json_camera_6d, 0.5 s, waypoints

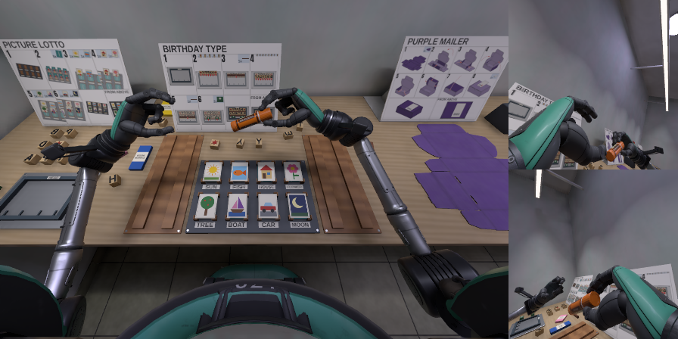R 30 -138 425, -95 25 20, -28 -95 -16, 20, tips 15 28 124, 23 63 125, 6 62 125, -10 42 56, -22 41 51. L -201 -126 391, 100 0 0, 0 100 9, 50, tips 15 -14 125, 23 -80 125, 6 -80 126, -10 -40 66, -21 -39 59. Base. Head 0 48. Camera 493, 0 -57 -82
{"right": {"position": [0.030, -0.138, 0.425], "rotation": [-0.147, 0.207, -0.967, -0.282, -0.946, -0.160], "gripper": 0.020, "thumb": [0.015, 0.028, 0.124], "index": [0.023, 0.063, 0.125], "middle": [0.006, 0.062, 0.125], "ring": [-0.010, 0.042, 0.056], "little": [-0.022, 0.041, 0.051]}, "left": {"position": [-0.201, -0.126, 0.391], "rotation": [0.000, 0.086, -0.996, 0.000, 0.996, 0.086], "gripper": 0.050, "thumb": [0.015, -0.014, 0.125], "index": [0.023, -0.080, 0.125], "middle": [0.006, -0.080, 0.126], "ring": [-0.010, -0.040, 0.066], "little": [-0.021, -0.039, 0.059]}, "base": [0.000, 0.000, 0.000], "head": [0.001, 0.846]}

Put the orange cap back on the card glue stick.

{"right": {"position": [0.074, -0.153, 0.483], "rotation": [-0.346, 0.454, -0.821, -0.696, -0.711, -0.100], "gripper": 0.005, "thumb": [0.017, 0.046, 0.119], "index": [0.022, 0.050, 0.121], "middle": [0.006, 0.057, 0.124], "ring": [-0.010, 0.043, 0.056], "little": [-0.021, 0.041, 0.051]}, "left": {"position": [-0.205, -0.126, 0.391], "rotation": [-0.001, 0.086, -0.996, -0.002, 0.996, 0.086], "gripper": 0.051, "thumb": [0.015, -0.014, 0.125], "index": [0.023, -0.079, 0.125], "middle": [0.006, -0.080, 0.126], "ring": [-0.010, -0.040, 0.066], "little": [-0.020, -0.039, 0.059]}, "base": [0.000, 0.000, 0.000], "head": [0.001, 0.844]}
